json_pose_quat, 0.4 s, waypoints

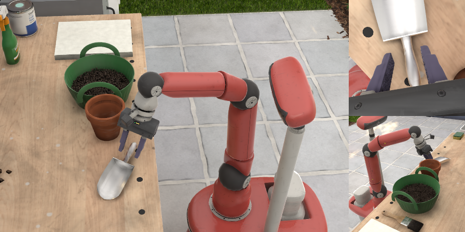R 440 138 934, 31 24 -92, 89 -42 19, 42. Camera 433 1193 2030, -9 -73 -67, -99 10 2
{"arm": {"position": [0.440, 0.138, 0.934], "rotation": [0.016, -0.819, -0.536, -0.203], "gripper": 0.042}}

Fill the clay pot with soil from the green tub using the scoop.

{"arm": {"position": [0.446, 0.141, 0.917], "rotation": [0.018, -0.819, -0.536, -0.203]}}
